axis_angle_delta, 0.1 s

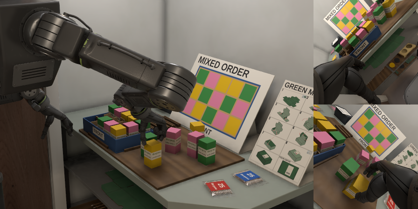R 406 -174 100, 0 0 -100, 100 -4 0, 50, tips 12 8 104, 20 71 105, 6 71 105, -8 34 55, -17 33 50. L 240 156 53, -8 0 -100, -98 21 8, 81, tips 13 10 103, 18 -89 104, 3 -90 105, -11 -90 102, -24 -88 86. Base. Camera -448 -1187 678, 62 72 -33, 76 -65 0

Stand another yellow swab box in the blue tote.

right position: 0.0 0.0 -0.8; rotation: 0.19 -0.98 0.04 0.3; gripper: 5.0; thumb: 0.0 0.0 0.0; index: 0.0 0.0 0.0; middle: 0.0 0.0 0.0; ring: 0.0 0.0 0.0; little: 0.0 0.1 -0.1
left position: 0.0 0.0 0.0; rotation: -0.83 -0.56 0.01 0.1
base: 0.0 0.0 0.0
